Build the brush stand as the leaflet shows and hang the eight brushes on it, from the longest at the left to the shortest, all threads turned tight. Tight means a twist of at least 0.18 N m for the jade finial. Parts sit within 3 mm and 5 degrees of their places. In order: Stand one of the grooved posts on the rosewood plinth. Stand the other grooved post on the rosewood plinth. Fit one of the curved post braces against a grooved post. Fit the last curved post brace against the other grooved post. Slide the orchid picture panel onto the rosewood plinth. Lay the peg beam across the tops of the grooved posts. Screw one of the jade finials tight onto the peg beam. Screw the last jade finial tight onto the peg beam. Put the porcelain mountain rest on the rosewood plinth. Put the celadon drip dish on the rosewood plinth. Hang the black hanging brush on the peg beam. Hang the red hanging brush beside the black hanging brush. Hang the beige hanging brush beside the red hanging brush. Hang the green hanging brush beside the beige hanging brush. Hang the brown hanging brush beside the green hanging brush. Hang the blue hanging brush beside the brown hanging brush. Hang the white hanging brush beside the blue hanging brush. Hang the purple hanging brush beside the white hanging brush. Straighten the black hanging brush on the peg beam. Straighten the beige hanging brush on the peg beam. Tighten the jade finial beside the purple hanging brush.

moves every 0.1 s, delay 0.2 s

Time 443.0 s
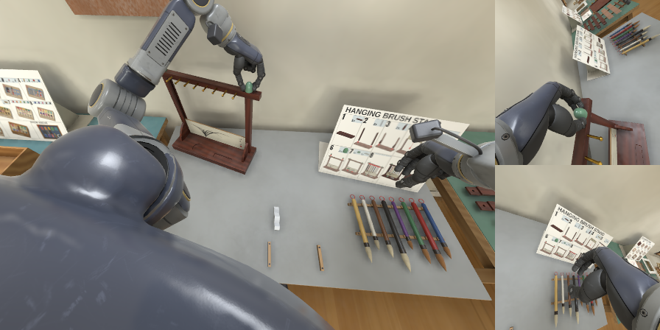C558 R592588295499600499556501583028t515525625i524568626m506568626r490540566l478539560e626563218 L504580374500600500400500502018t516470624i524438625m507436625r490459557l478459551e427567338 E534557

Lt500501500i500497500m500497500
Lt500502500i500496500m500496500
L500500498500500500500i500496500
hold
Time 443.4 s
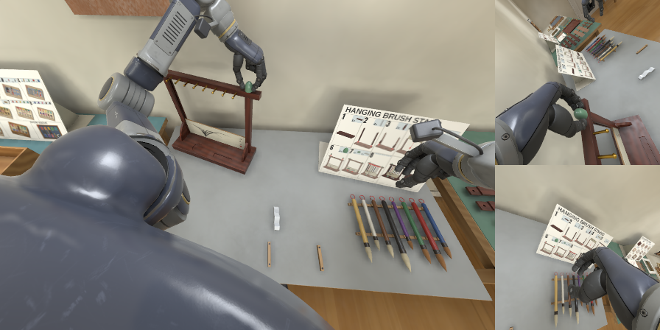C558 R591587295499600500556501583028t515525625i524568626m506568626r490540566l478539560e626563218 L504580374500600500401500517023t516473624i524436625m507434625r491460558l478460552e429567339 E534557

Lt500501500
L499499499
L499499499500493501500e496497498
L499499499500473501500i500499500r500500502l501500502
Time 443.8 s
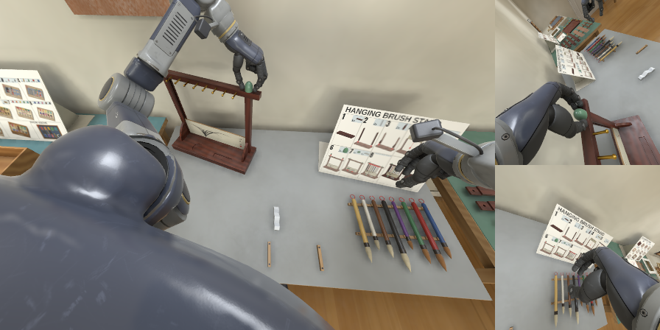C558 R591587295499600499556501583028t515525625i524568626m506568626r490540566l478539560e626563218 L504580374500600500402500517027t516475625i524432625m507432625r491460558l478460552e429567338 E534557

L500499499500455500500m500499500r499500504l501502503e473495483
L499499498501449499500r499501503l500501505
L500498498501449500500r499499504
L501499499500449500500r500499504l500500503
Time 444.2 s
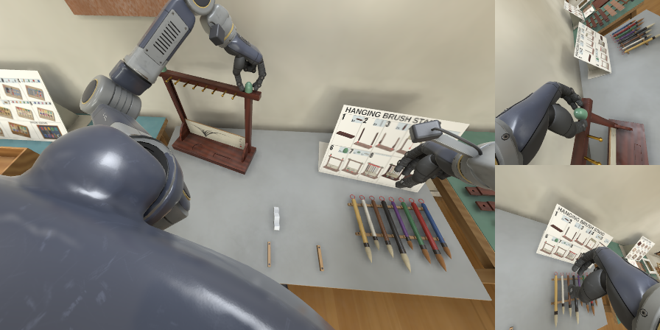C558 R591588295499600499556501583028t515525625i524568626m506568626r490540566l478539560e626563217 L504581374499600500404499471028t516475624i524432625m507432625r490460561l479461555e422566334 E534557

L501499499500449499500e501469500
L501500499500448499500r500500502l501500502
L501499499500447500500e528474517
L500498499500446500500e542489525
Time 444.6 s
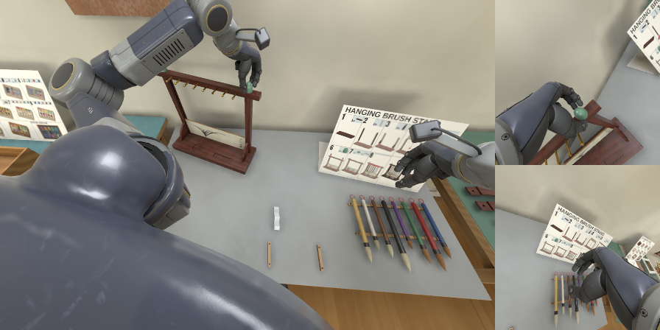C558 R591588295499600499556501583028t515525625i524568626m506568626r490540566l478539560e626563218 L504580374499600500452500412028t515475625i524432625m507431625r490459565l478461559e418556332 E534557

L500499499501449500500t500495500i500503500m500504500e545498525
L500500498501468500500i500504500m500505500
L500500498t499495500i500504500m500505500
L499499498499498500500t499500500i500504500m500501500
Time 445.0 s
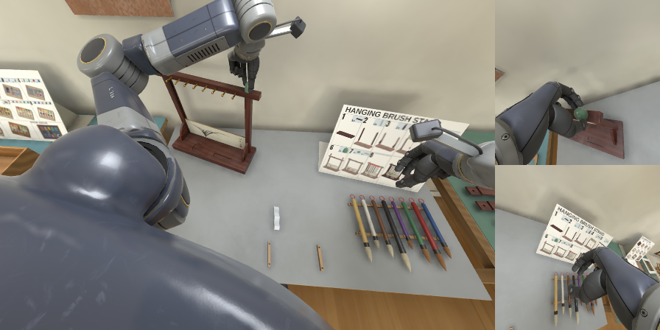C558 R591588295499600499556501583028t515525625i524568626m506568626r490540566l478539560e626563218 L504580375500600501524501403024t516472625i524433625m507433625r490459566l479461560e433550340 E534557

Li500504500
L499500499i500505500
Lt500497499i499500500m500501499
Lt501490498i499501499m500504499r500500499l500500499
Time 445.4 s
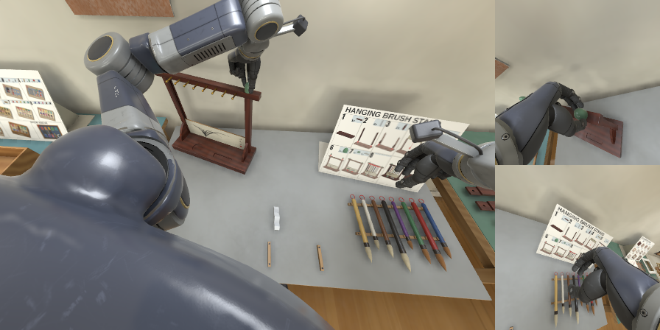C558 R591588295499600500556501583028t515525625i524568626m506568626r490540566l478539560e626563218 L504580374500600500528500404022t515473625i524437625m507435626r490459566l479461560e436549341 E534557

L500499499500504500500t501486496i499504498m499506498r500500497l500500497
L499499499500523500500e481502491
L499500499500543500500t501489497r500500497l501500497e462506481
L498500498500552500500t500489497i499506498m500506498r500500497
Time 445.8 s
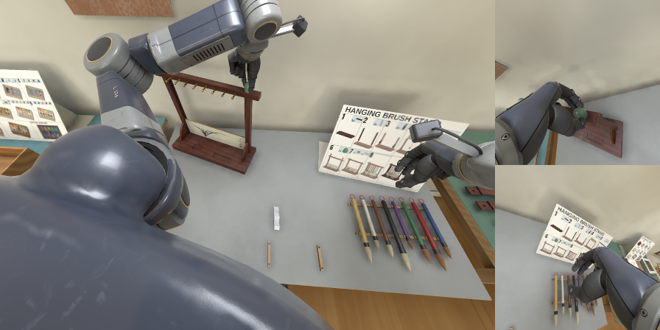C558 R591588295499600499556501583028t515525625i524568626m506568626r490540566l478539560e625563218 L504580374500600500514500401018t515470624i524437625m506436625r490459563l479461557e432550340 E534557

L499499498500553500500t500488497i499507498m500506498l501499498
L500499500500553499500t499486496m500507497r500500497l500500498e481530489
L500500500500552499500t499485495i499508498l500500498
L499499499500553499500i499507498r500499497l500500498
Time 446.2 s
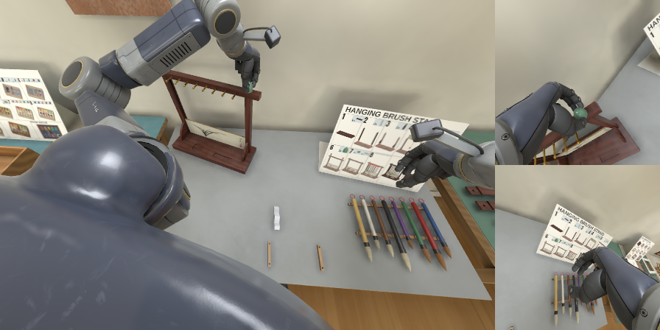C558 R592587295499600500556501583028t515525625i524568626m506568626r490540566l478539560e626563218 L504580374499600500448499414018t516470624i524438625m506436625r490460561l479460555e421557334 E534557

L499499499500554500500l500499498
L500500500500554500500e523509515
L500499499500551499500t499488497i499506498m500506498r500499499
L500499498500534499500t500495499i500502499m500502499r499500500
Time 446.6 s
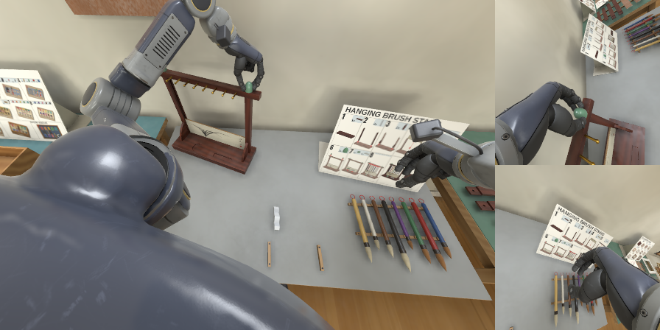C558 R591588295499600500556501583028t515525625i524568626m506568626r490540566l478539560e626563218 L504580374499600500401499488018t516470624i524438625m506436625r490459557l479460552e424568336 E534557

Lt500501500i500499500m500499500r500500501l500501501
L500499498t500501500i500498500m500498500
L500499498500498500500t500502500i500496500m500496500
L500500499500480500500t500502500e489499494
